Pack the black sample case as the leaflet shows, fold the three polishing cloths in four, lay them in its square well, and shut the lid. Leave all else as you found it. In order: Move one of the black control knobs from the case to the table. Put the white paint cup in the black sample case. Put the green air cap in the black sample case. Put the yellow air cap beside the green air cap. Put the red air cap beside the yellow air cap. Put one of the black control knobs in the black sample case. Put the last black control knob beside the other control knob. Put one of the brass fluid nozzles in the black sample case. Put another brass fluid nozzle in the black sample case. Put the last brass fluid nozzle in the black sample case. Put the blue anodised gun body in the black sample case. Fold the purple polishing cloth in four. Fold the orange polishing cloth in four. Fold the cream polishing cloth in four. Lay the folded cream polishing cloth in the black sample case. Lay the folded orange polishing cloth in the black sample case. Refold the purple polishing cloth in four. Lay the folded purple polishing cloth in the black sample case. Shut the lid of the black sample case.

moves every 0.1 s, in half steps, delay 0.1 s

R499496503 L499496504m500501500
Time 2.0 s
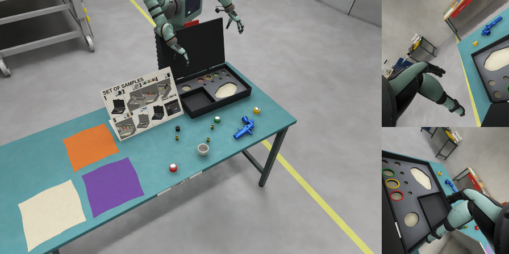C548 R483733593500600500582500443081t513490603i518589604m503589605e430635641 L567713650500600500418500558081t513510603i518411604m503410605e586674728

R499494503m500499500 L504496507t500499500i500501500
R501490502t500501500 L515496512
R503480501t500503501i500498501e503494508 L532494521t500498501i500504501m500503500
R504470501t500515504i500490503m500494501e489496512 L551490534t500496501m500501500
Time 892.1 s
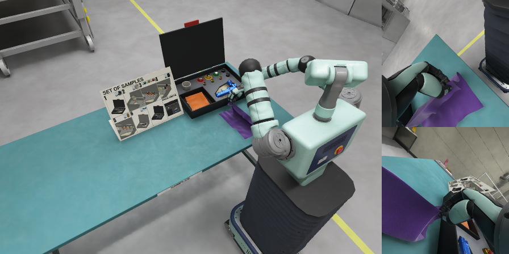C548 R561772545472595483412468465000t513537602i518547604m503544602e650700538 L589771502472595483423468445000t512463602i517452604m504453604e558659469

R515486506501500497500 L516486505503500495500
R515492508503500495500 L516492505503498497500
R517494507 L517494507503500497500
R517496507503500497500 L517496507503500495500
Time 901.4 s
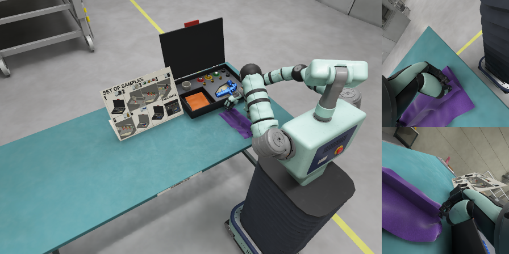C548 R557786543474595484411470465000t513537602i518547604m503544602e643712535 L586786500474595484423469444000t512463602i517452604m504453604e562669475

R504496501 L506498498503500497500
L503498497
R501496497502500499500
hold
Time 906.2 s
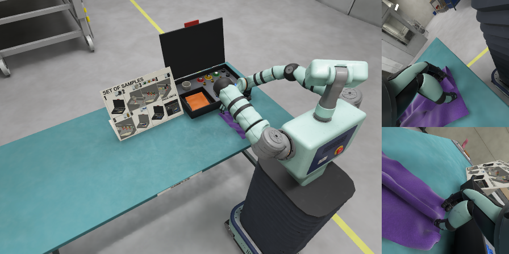C548 R553790542497600498408496461031t512518604i518561605m503562605e629706528 L583790498498600498416497445031t513483604i518439605m503439605e534682469

hold
R506494500502500499500t501497500i500501500m500501500 L506496500t500501500i500498500m500498500
R509492501t501496500i500502500m500502500 L509492503t500502500i500497500m500497500
R509488501502500499500t500497500 L512488504i500497500m500498500
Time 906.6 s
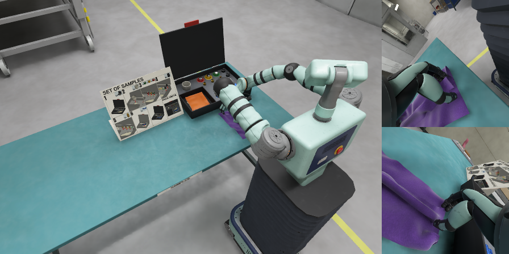C548 R554790542498600499408497461034t513515604i518562605m503562605e629705528 L583790498498600498416497445033t513483604i518437605m503437605e534682469

R509486501t500501500 L512486504502500499500t500501500i500500501m501500500
R510484499501498497500 L509484503i500501500m500501500
R511482496501496497500i500499500m500499500 L508482504501502497500t500499500i500502500
R511480496t500505499i500496499m500497499 L506482504m500501500
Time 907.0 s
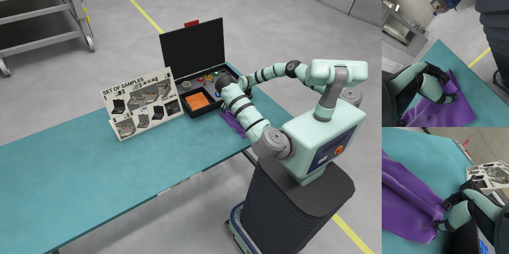C548 R556787542499600500408499460036t513515604i518564605m503564605e630702529 L585787499498600499416498446035t512484604i518437605m504437605e536680469

R511480496499498498500t500509499i500493499m500496499 L504482505t501500500
R511482496501496497500t499501500i500499500m500499500 L504482507502502499500t500496500i500503500m500501500
R513484494t500504500i500497500m500498500 L504484507t500499500i500502500m500502500
R515488489500496500500t500497501i500502501m500501501 L502488506t500495500i500503500
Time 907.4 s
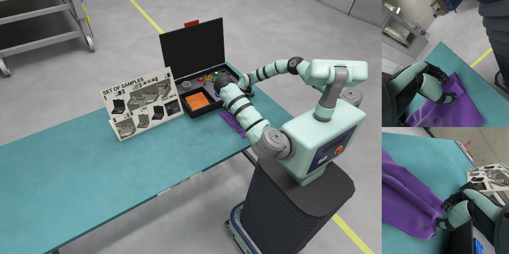C548 R558784542500600500409500458026t513521604i518559605m503560605e632698530 L586784501499600500415499447033t513483604i518438605m504438605e534678468

R516492484500496500500t500498500i500501500 L500492506t500499500i500501500
R516494480500496500500t500498500m501500500 L499496509499502498500
R518496477500494500500m500499500 L497498509
R518498477 L494500508m500501500
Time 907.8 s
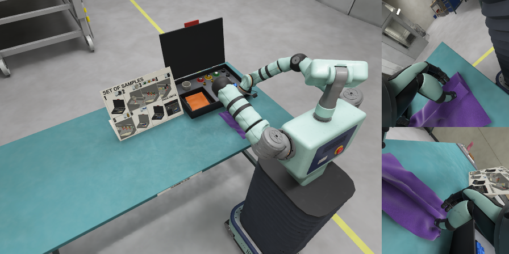C548 R561783539500600500411500455029t513519604i518560605m503561606e635694532 L586783503500600500415500447028t513481604i518440605m504439605e532679467

R516498478499496498500t500501500i500499500m500499500 L497500509m500499500
R516500480499494498500t500504500i500498500m500498500 L497500509501502502500t500496500i500503500m500501500
R515502482t500501501i500499501m500499500 L498502507t500499500i500501500
R511506488500498500500t500504500i500498500m500498500 L499506504
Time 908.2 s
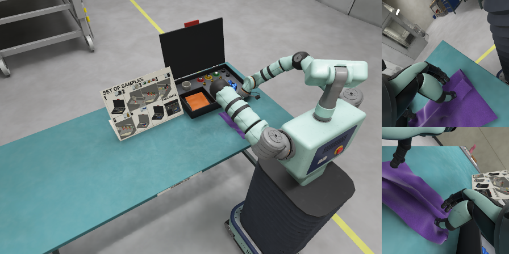C548 R565784534500600501412500452026t513521604i518559605m503559605e637692533 L585784506499600500414499448026t513479604i518442605m504440605e530682466

R506510492t500499500i499500500m500501500 L501510502i500499500
R503512495m500501500 L500512500t500501500
R503514495i500501500m500501500 L499514498
R503512495 L499512498
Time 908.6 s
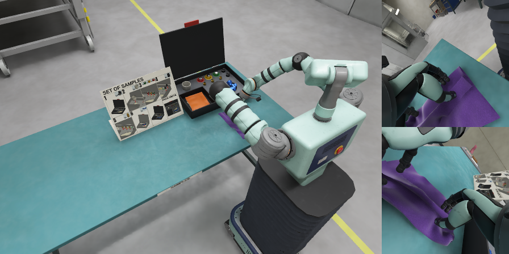C548 R566786533500600500413500451025t513521604i517558605m503559605e637693533 L584786507499600500414499448026t513480604i518441605m504440605e530685467

R501510497 L499510498
R501506497 L501506497
R501502497 L502504499
R501500497
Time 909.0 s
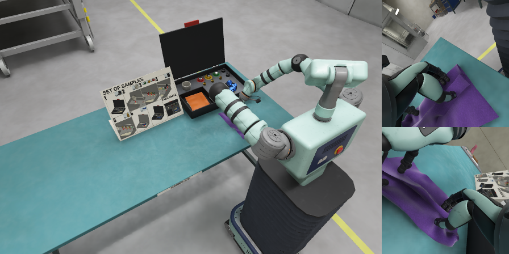C548 R566789533500600500413500451027t513520604i518559605m503559605e637696533 L584789507499600500414499448027t513480604i518441605m504440605e530688467

hold
hold
hold
R502498499499500503500 L501498497503500495500
R502500499497500505500 L501500496504500492500
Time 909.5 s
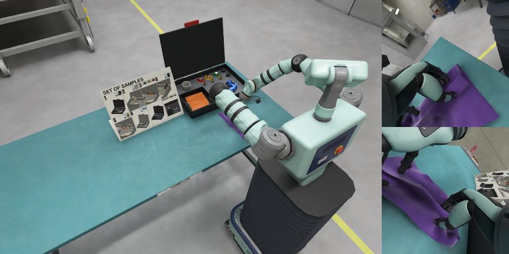C548 R566789533500600500413500451027t513520604i518559605m503559605e637696533 L584789507499600500414499448027t513480604i518441605m504440605e530688467

R501502497 L499502496
R501500497
R501502497
R501502497 L501500497
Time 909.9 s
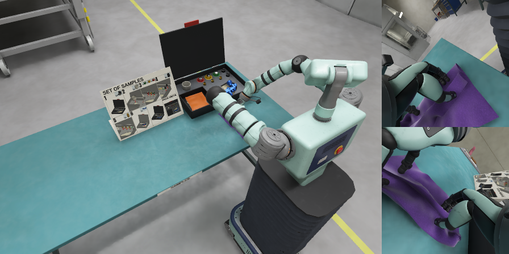C548 R566790533498600499413498451027t513520604i518559605m503559605e639698534 L584790507503600501414503448027t513480604i518441605m504440605e527691465

R501502497 L501502497
Rt500497500i500502500m500502500 Lt500503500i500498500m500498500
R499502496
Rt500496500i500503500m500503500 L499502496t500504500i500497500m500497500
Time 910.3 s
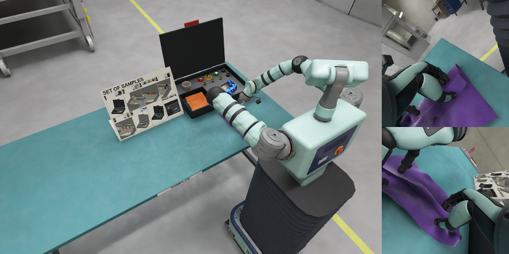C548 R566790533498600499413498451027t513520604i518559605m503560605e638698534 L584790507502600502414503448028t513481604i518441605m504440605e526691465

R499502496t500495501i500503500m500504500 L496502495t500506500i500497500m500497500
R496502495t500494501i500503500m500505500 L496502495t500507501
R496502495t500492501i500504500m500506500 L496502495t500509501i500497500m500497500
R497504497i500502500m500502500 L494502496t501509501
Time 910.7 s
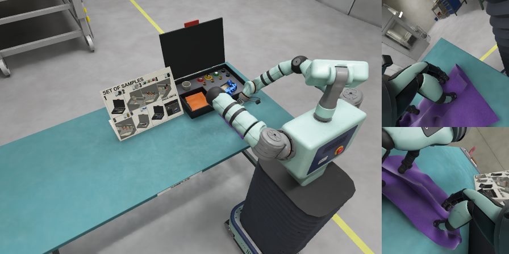C548 R565790532498600499413498451036t512515605i518563605m503565605e637698533 L584790507502600501414503448034t512483604i518437605m504437605e526692465

R497504497t500492500i500504500m500502500 L494504496t501511500i500496500m500496500
R499504496t500492500i500502500 L496504495i500498500m500498500
R499502496t500490499i500504500m500503500 L496504495t501511500i500496500m500496500
R497502497 L496502495m500498500
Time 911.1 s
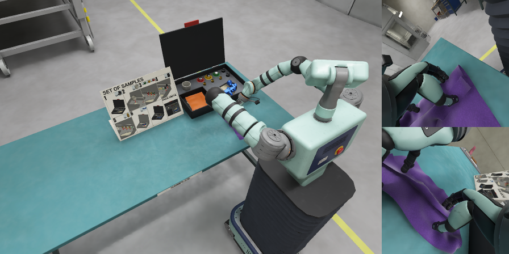C548 R564790532498600499413498451043t512511605i518567605m503567605e637698533 L583790506502600501414503448043t513489604i518434605m504433605e525692464

R497504497t501491499i500504500m500504500 L496502495t501510500i500495500m500496500
R499502496i500503500m500504500 L496504495i500497500
Rm500504500
Rt500496500i500502500m500503500 L499502496
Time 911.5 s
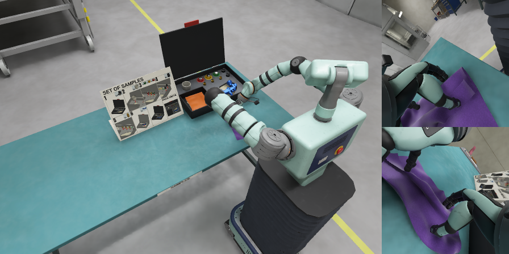C548 R564791531498600499413498451054t513504604i518571605m503571605e636698533 L582790506502600501414502448056t512497604i518429605m503429605e525691464

Rt500498500m500503500 Lt501502500
Rt500503501i500497500m500499500 Lt501501500
Rt500511501i500493500m500496500 Lt501499500
Rt500517500i500489500m500494500
Ri500491499m500494499 Lt501498500
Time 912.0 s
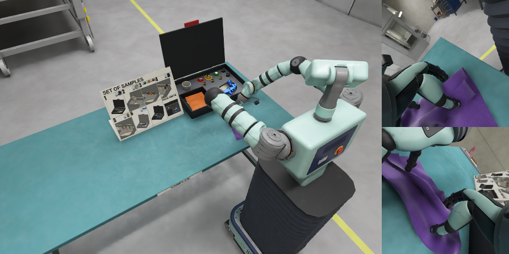C548 R564790531498600499413498451054t513504604i518570605m503572605e636698533 L582790506502600501414502448057t512498604i518429605m503429605e524691464

R499504498t500510499m500495500 Lt501497500
Ri500496499m500495500 Lt501496501
Rt500502500i500498500m500496500 Lt501495501
Rm500497500
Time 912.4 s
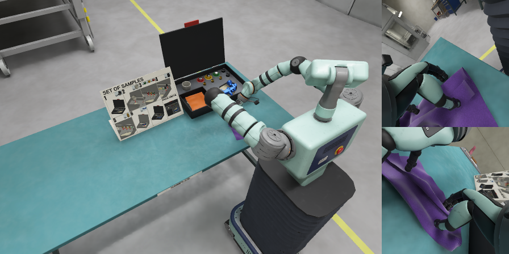C548 R564791531499600500413498451032t513518604i518560604m503564605e636698532 L581790506502600501414502448056t512497604i518429605m503429605e524692464

Rt500499500m500498500 Lt501494500
hold
L502498499500500500500t501496500
L501494497500502500500i500502500m500501500
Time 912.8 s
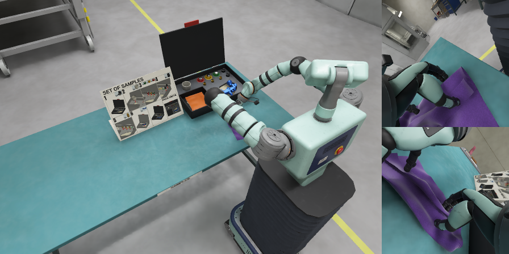C548 R563791531498600499413498451030t513517604i518558605m503561605e636698532 L581790505502600501414502448053t513494604i518429605m503429605e524691464

Rt500499501i500501501 L501492496500504500500t500498500i500501500
L501490496
L498488494501504502500t500498500i500502500m500502500
Rm500499500 L498490494499508503500t500497500m500501500
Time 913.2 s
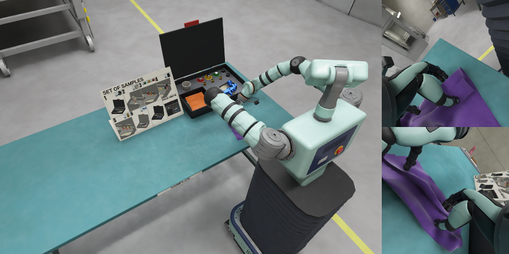C548 R563790531498600499413498451030t513517604i518559605m503561605e636698533 L581789505501600501413501450050t513492604i518430605m503430605e524691463

Ri500499500 L497492492499510503500t500492500i500505500m500503500
L496494493500510500500t500496500m500504500
Rt500499500 L495496491500510500500t500496500i500505500m500505500
Rm500499501 L495498491498510501500t500496500i500505500m500505500
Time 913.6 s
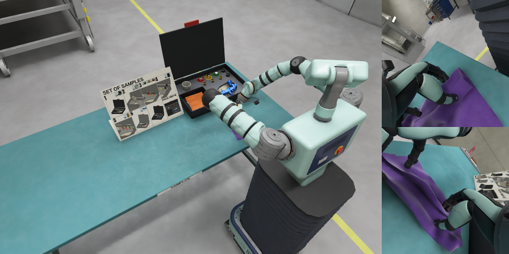C548 R563790531498600499413498451029t513517604i518559605m503560605e636698533 L580788504500600500410500456041t513487604i518434605m504432605e522691461

L497498492498510501500m500505500
L498500494t500496500i500503500m500501500
L500504494500502500500t499500500i500501500m500501500
L501504496t500498500i500502500m500501500
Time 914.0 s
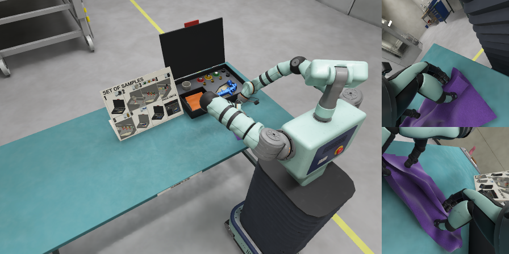C548 R563790531498600499413498451029t513517604i518558605m503559605e636698533 L579788502500600500408500462031t513482605i518439605m504438605e519693460

L501504497t500499500i500500499m500502500
L502504499i500499500
Li500499500
hold
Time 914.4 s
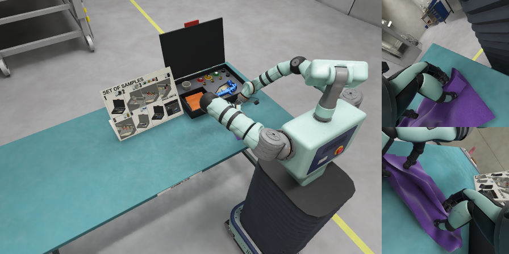C548 R563790531498600499413498451029t513517604i518558605m503559605e636698533 L579790502500600500407500462030t513482605i518439605m504439605e519695460

hold
hold
hold
hold
L502500499
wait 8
Lm499500501
L499502498
hold
L502502499
Lm501499500
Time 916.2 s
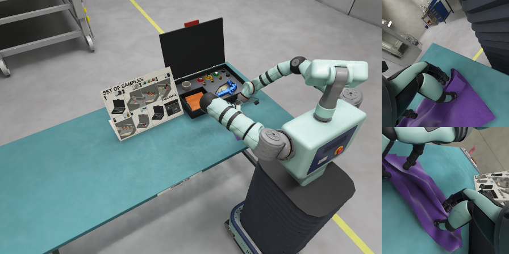C548 R563790531498600499413498451029t513517604i518558605m503559605e636698533 L579790502500600500407500462030t513482605i518439605m503440606e519695460

hold
L499502498
L501504497
Lt499501500
hold
R502504499498500501500 Lm500498501
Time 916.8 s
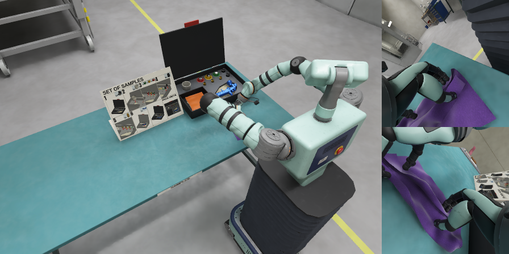C548 R563790531498600499413498451029t513517604i518558605m503559605e636699533 L579790502500600500407500462030t513482604i518439605m503440605e520695460

hold
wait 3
L499502498t500502500i500498500m500495501
Lt500503500m500495502
L497504497t500504500i500497500m500493502
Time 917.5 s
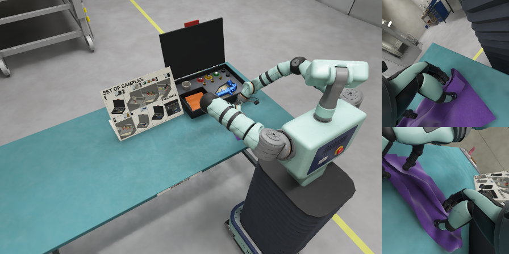C548 R563790531498600499413498451029t513517604i518558605m503559605e636699533 L579790502500600500407500462031t513482604i518438605m503439605e519695460

Lt500505500m500492501
L497502497499500503500t500505500i500498500m500492501
L497502497t500506500i500497500m500491501
L497502497m500491501
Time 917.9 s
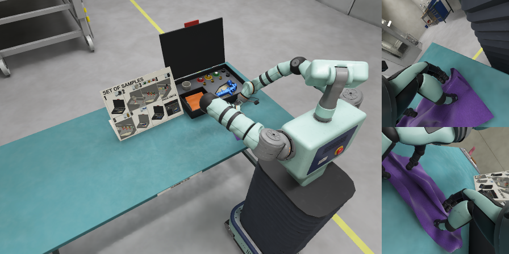C548 R563790531498600499413498451029t513517604i518558605m503559605e636699533 L578790502499600500407499462039t513487604i518435605m503435605e519695459

L497504497i500497500m500490501
L497504497t500501500
Li500498500
Lm501495502
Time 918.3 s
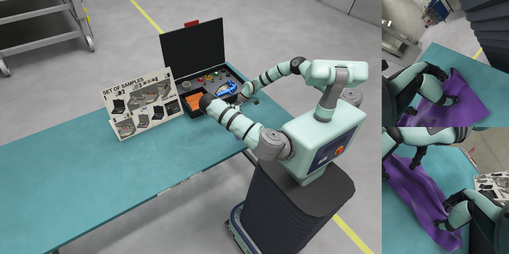C548 R563790531498600499413498451029t513517604i518558605m503559605e636699533 L577790501499600500407499462047t512490604i518432605m503429605e518695459

hold
Lm501496502
Lm500497502
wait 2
R504502499 L501504497m500497501
hold
R501502497t500497500i500504500m500503500 Lm500498501
R499504496t500499501i500503500
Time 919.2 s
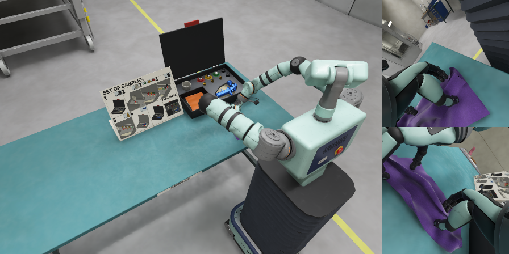C548 R563790531498600499413498451029t513517604i518558605m503559605e636699533 L577790501499600500407500462048t512491604i518431605m503430605e518695458

R499504496t500494501i500510500m500509500
R499504496t500499500i500504500m500504500 Lm501499501
R497504497t500493500i500507500m500507500
R497504497t500496500i500501500m500501500
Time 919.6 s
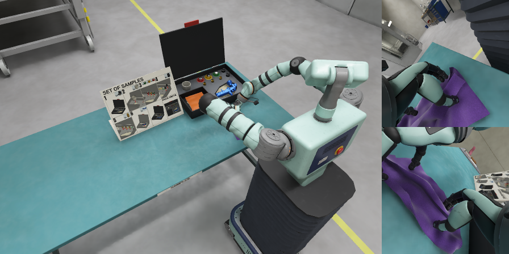C548 R563790531498600499413498451039t513514604i518565605m503566605e635699532 L577790501499600500407500462047t512491604i518431605m503430605e518695459

R499504496t500490500i500506500m500507500
R499504496t500494500i500502500m500503500 Lm500500501
R499504496t500488500i500507500m500509500
R499504496t500483499i500510500m500514499
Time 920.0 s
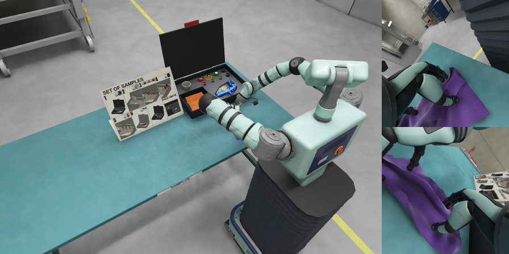C548 R562790530498600499413498451049t513509604i518570605m503570605e635699532 L577790501499600500408500462047t512491604i518431605m504430605e518695459

Rt500482498i500511500m500516499
Rt500485498m500512499 Lm501501501
Rt500490498m500507499
Rm500502500
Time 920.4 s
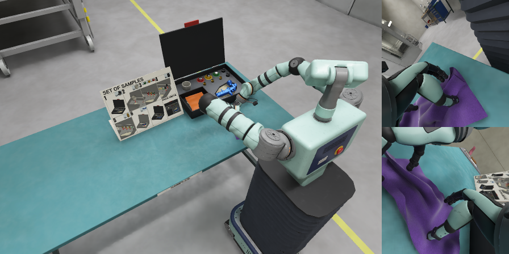C548 R561791530498600499413498451078t513493604i518581606m503586605e634699532 L577790501499600500407500462047t512491604i518431605m503430605e518695459

Rt499507502i500498501m500497501
R502500499501500502500t499518503i500493501m500493501 Lm500501501
Rt500526503i500488501m500490501
hold
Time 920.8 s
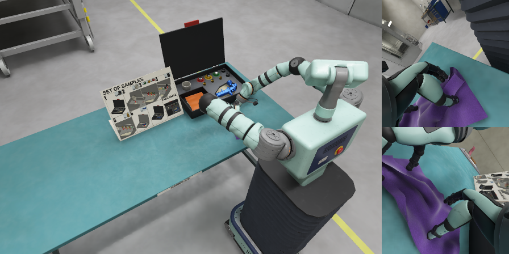C548 R561790530498600499413497451070t513497605i518577607m503583605e635699532 L577790501499600500407500462047t512491604i518431605m504431605e518695459

Rt501518500i500493500
Rt501509499i500498499m500498500
Rt500502499i500502499
Rt500499499i500502499m500498500
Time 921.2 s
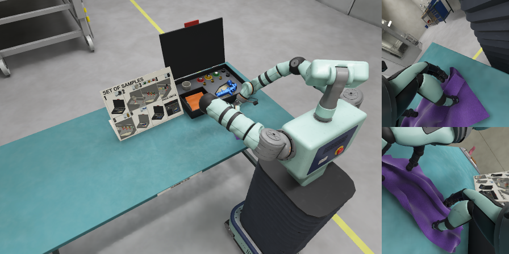C548 R561790530498600499413498451048t513512606i518568607m503578606e634699532 L578790501499600500407499462047t512491604i518431605m503431605e518695459

Rt500500499i500500499m500496500
Rt500500499
Ri500499500m500496500 L499494498500500500500
Ri500499500 L499490498499500503500
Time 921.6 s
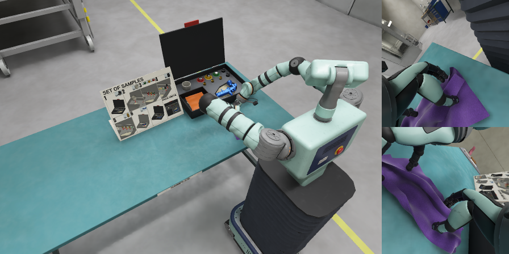C548 R561790530498600499413498451049t513510605i518569605m503574606e634699532 L577790501499600500407500462047t512491604i518431605m503431605e518695459

Rm500498500 L499486498m500501500
L501482497m500500499
Rm500499500 L501480497
L499482496
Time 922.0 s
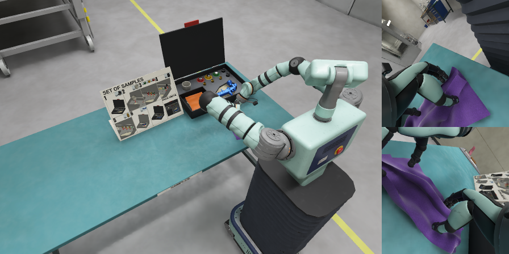C548 R561790530498600499413498451048t513510604i518568605m503572606e634699532 L577788501498600500407498462046t512491604i518431605m504432606e519692459

L496486493
Rm500499500 L492490488
L486494484t500499500i500501500
L485496482
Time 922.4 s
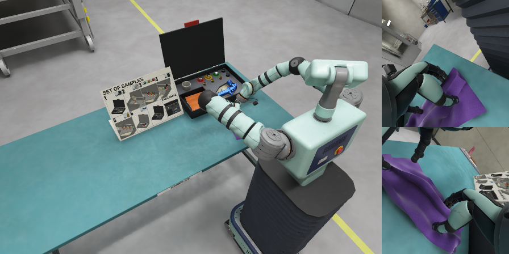C548 R561790530498600499413498451047t513510604i518568605m503571606e634699532 L575785499498600500407498462047t512491604i518431605m504431605e517689457

L487498481
L485500482
L489504485
L493506492
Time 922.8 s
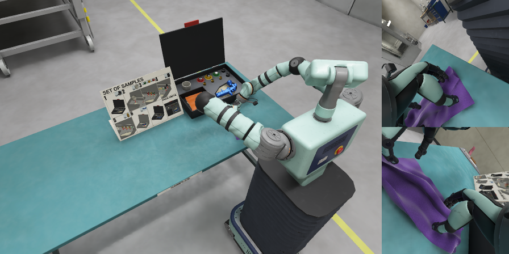C548 R561790530498600499413498451047t513510604i518568605m503571606e634699532 L572785496498600500407498462046t512490604i518432605m504431605e514689454

L498510494
L501512496
L501512497
L499510498
